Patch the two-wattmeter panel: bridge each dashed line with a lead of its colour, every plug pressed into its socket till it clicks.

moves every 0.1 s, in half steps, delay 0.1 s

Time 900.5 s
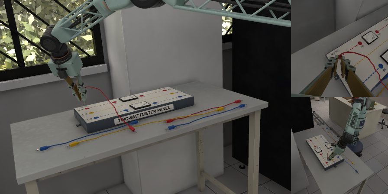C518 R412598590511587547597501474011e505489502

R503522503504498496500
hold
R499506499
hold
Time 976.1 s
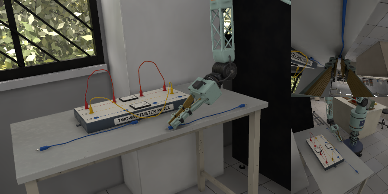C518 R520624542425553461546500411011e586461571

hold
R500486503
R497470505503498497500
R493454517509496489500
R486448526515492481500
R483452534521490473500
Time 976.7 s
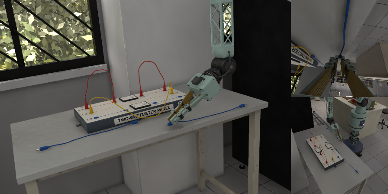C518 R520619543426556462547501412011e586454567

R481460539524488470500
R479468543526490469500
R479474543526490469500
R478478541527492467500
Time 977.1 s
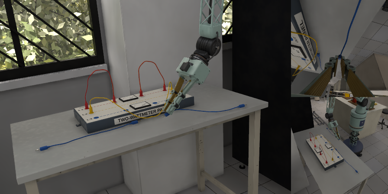C518 R516610551442574466554504416011e582434551

R479480540527492467500
R478480538527494470500
R480484537526494472500
R481488533524494473500
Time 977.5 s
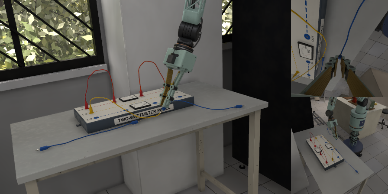C518 R513606559460588475560506420011e575424537

R483490532523496474500
R484490530521496476500
R484490530521496476500
R484492530521496476500
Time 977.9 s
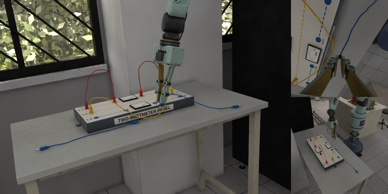C518 R509603567479597490565506424011e568421528

R484492530521496476500
R486494532523496474500
R483494534524496473500
R482494537526496472500
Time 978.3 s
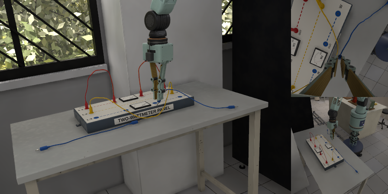C518 R506601573496600502568505427011e560422522

R482492540527496467500
R481494541529496466500
R479496546530496468500
R481498544530498468500
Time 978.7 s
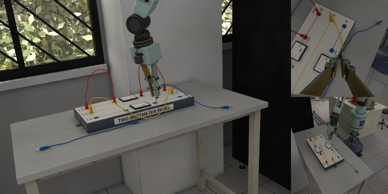C518 R502599582516597518571501430011e549428517

R484500542530498470500
R486508532524498476500
R490514522518498484500
R495518512510498491500
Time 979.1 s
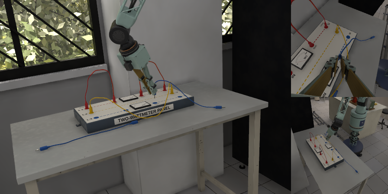C518 R499598589533589533572499430011e536440514

R500518503
R501512501
R500506500501500501500
R500502500
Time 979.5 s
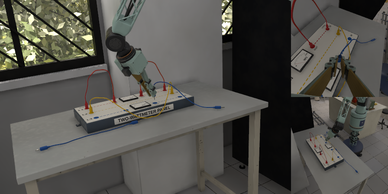C518 R498602592538584539572499431011e532445514

hold
hold
R500508500
R500514500500500497500
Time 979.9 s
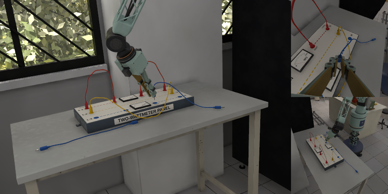C518 R498602592537584539572500431011e532444514

R501518501
R500514500
R500512500
R499512499
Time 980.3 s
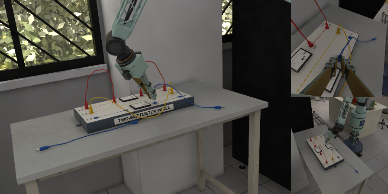C518 R498606592539584539572499430011e531447515

R500518500
R500520500
R500514500
R501508499499500501500
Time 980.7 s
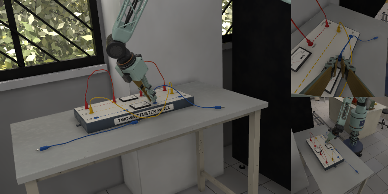C518 R498609592539584539572499431011e530449515

hold
hold
R500512500
R501522501496500501500
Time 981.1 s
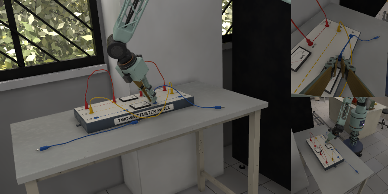C518 R498609592538584539572500431011e530449515

R501526501497500503500
R503526500
hold
hold
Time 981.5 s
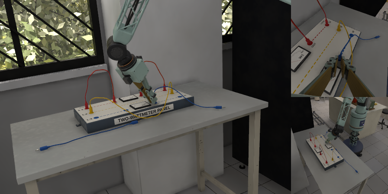C518 R498611592538584539572500431011e529451516

R501518501
R500508500
R500504500499500501500
R500498500
hold
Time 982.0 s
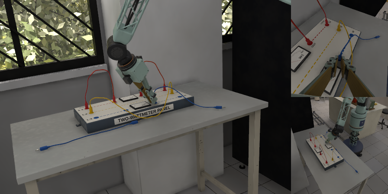C518 R498611592538584539572500431011e530450516

hold
R499498499500500500518
hold
hold
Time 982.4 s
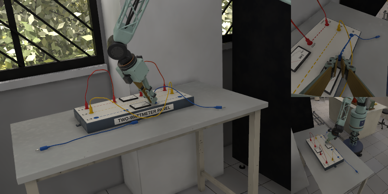C518 R498611592538584539572500431011e530450516

hold
hold
hold
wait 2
R497488494
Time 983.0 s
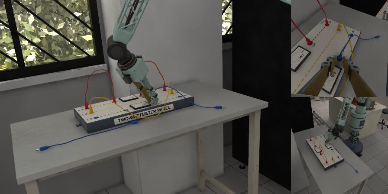C518 R498610592538584539572500431029e530450516

R494474487499498499500
R496454477493494498500
R501442472486488496500
R517440474479482495500
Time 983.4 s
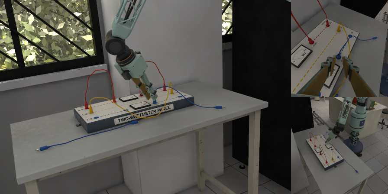C518 R497604588537585538575497433029e531446513

R528452477475476493500
R538466485472476493500
R540474488472476493500
R540482494471476491500
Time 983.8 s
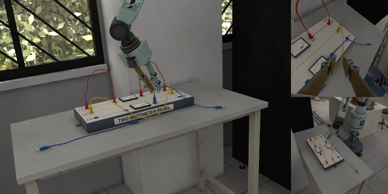C518 R503594584535589529585484449029e539434512

R540486496471476491500
R541488498472476493500
R541490501472476493500
R540494502472476493500
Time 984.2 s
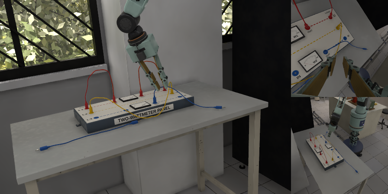C518 R511591583535592518591471471029e546429516

R538498503472474493500
R538498503472474493500
R538498503472476493500
R538502506474476492500
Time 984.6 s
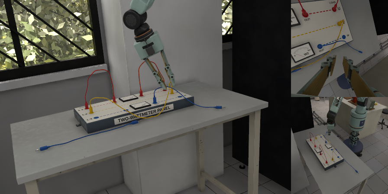C518 R519590583537593506593463496029e551429521

R536502508474476492500
R534502507474476492500
R535506509472476493500
R535508509473474494500
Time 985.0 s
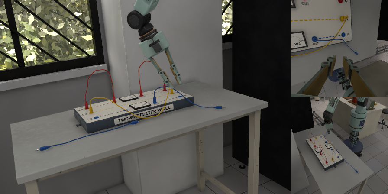C518 R527590585541591495589460520030e554432528

R535508509475474493500
R535506509475476493500
R533510510474476492500
R532512512474474492500
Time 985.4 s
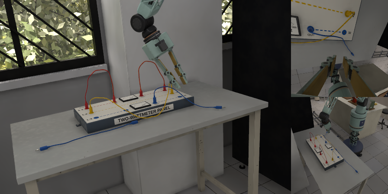C518 R535592587547587486582463544029e555438534

R532514512474474492500
R533516513475474493500
R532516514475474493500
R530518513475474493500
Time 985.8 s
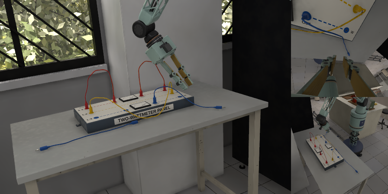C518 R542595589554582479569471566029e554446541

R532520514476474492500
R535522515475474490500
R532524514474474492500
R530530516475474493500
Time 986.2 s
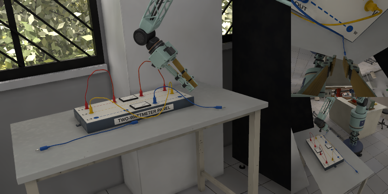C518 R548598592561575476556480581029e553455546

R533532516476474492500
R532536514478476493500
R531540510481480493500
R527534506488486495500
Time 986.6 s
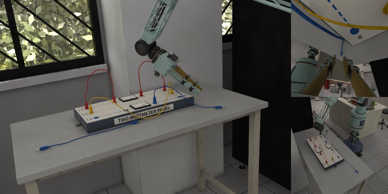C518 R554605595569567474539495592030e551467552

R518528502495492497500
R510514502
R503506500
hold
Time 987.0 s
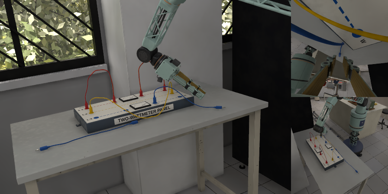C518 R559611596573564474533500594029e550473554

hold
R512502495501498501500
R529508490
R549516483500498500500
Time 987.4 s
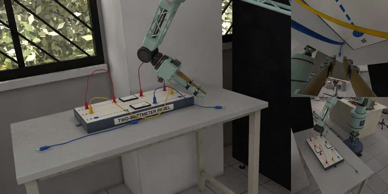C518 R559611596573564475532500595030e551472554

R561528481500498500500
R562540479
R552546483
R533542489
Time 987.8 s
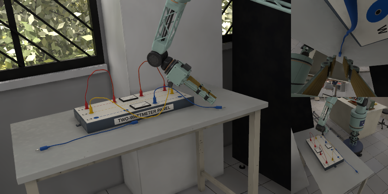C518 R573618591573564476531500595029e554469555

R519528494
R507514496
hold
R500500500
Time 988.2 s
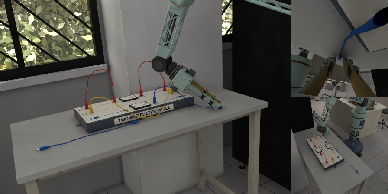C518 R576624590573564476531500595029e555472558

R500500500499498501470
hold
R500500500501500501500
hold
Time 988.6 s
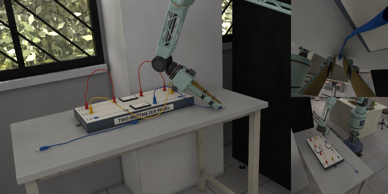C518 R576624590573564477530500595026e555472557

hold
hold
hold
hold
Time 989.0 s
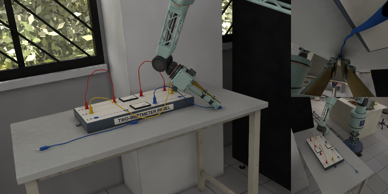C518 R576624590572565477531500595011e555471557

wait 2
R499486501
R497470503498498504500
R490452507498496513500
R482442510499492523500
R477442516498490531500
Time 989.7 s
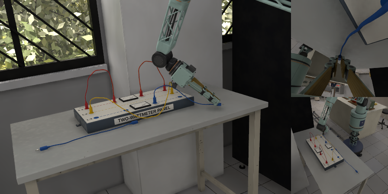C518 R576620591571566477530501596011e557465556

R474450516497488535500
R474460518495488537500
R474466518498488537500
R475472520498490537500
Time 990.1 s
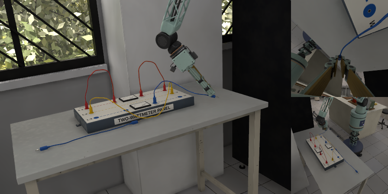C518 R571608594557580482520508598011e566445550

R474476518497488538500
R474480518497488538500
R474480518497488538500
R474482518498488540500
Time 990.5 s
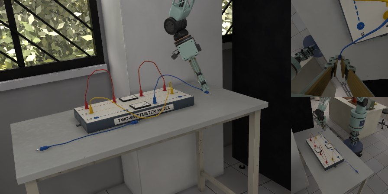C518 R564602598533593485506514599011e577433547

R475486520497488538500
R475488520497488538500
R474490518495488539500
R474490518496488541500
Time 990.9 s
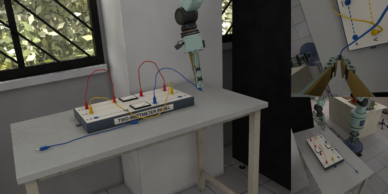C518 R559599602510598485493516598011e587426547

R474492518496488541500
R473496521498488540500
R472496520497488538500
R472496520495486539500
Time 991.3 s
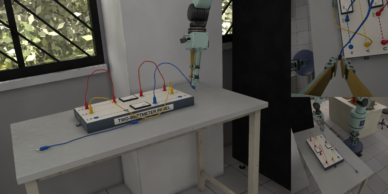C518 R553597606485597483479514597011e597425551

R471500521496488541500
R471502521496488541500
R469504520496488541500
R469508520497488538500
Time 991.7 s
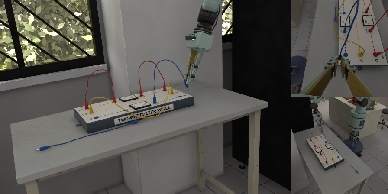C518 R547596610463590478466509594011e604430558

R471512518497490535500
R478516514497492530500
R485520511499496523500
R491520505499498514500
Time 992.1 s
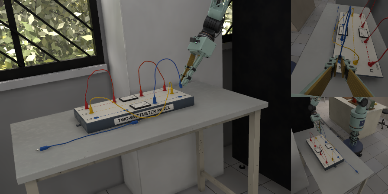C518 R541598614445579472457502590011e609439567

R496520498
R499512499
hold
hold
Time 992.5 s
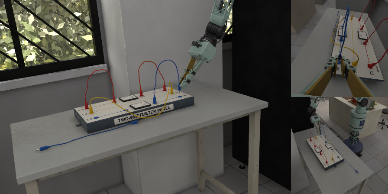C518 R540602615441575471456499590011e610444570

hold
hold
R501510501499500499500
R503518500496500498500
R500520500
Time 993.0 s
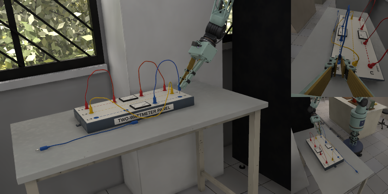C518 R540602615441575472456499590011e610445570

R500514500
R501512501
R501514501
R499518501
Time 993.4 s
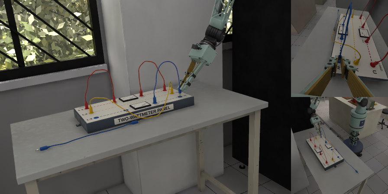C518 R540606615441575470456501590011e609448572

R500522500
hold
R501508499
hold
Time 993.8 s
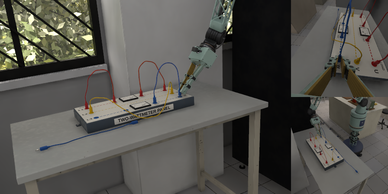C518 R540609615441575470456501590011e609450574

R500504500500500497500
hold
hold
R501504499
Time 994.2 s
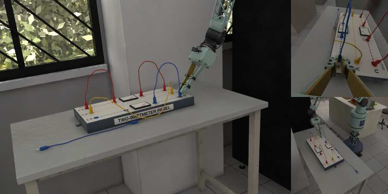C518 R540609615441575469456502590011e609450574

R501506499
R500514500502500496500
R499524499
R499528499
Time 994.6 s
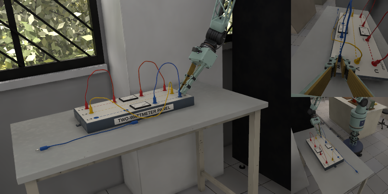C518 R540610615441575470456501590011e609451574

R499526499502500496500
R499526499
R499524499
R500516500500500494500
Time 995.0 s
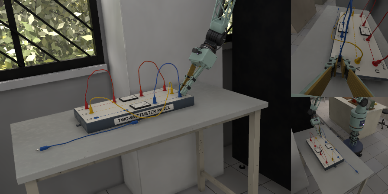C518 R540611615441575470456501590011e609452574

R500510500
R500504500500500497500
R501500499
R503500500
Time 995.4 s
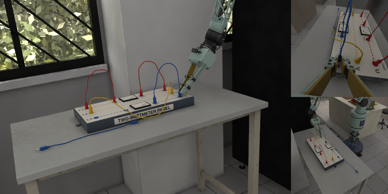C518 R540611615441575470456502590011e609451574

hold
hold
R503500500499500499518
hold
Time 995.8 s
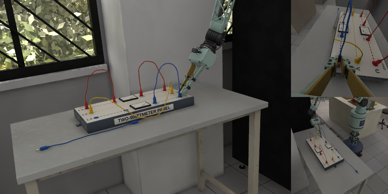C518 R540611615441575470456501590011e609451574

hold
hold
R500498500
hold
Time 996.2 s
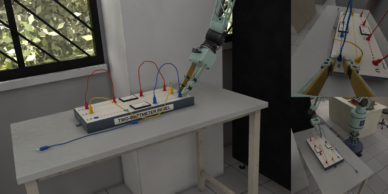C518 R541611615441575470456502590029e609451574

hold
hold
R507490502
R515476505501500499500
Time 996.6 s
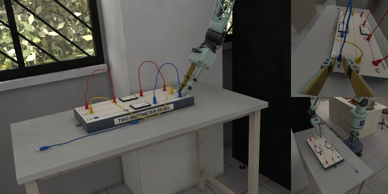C518 R541610615442575470456502590030e609451574

R525454504503498497500
R529436493506498495500
R521422473510496491500
R508414449514494485500
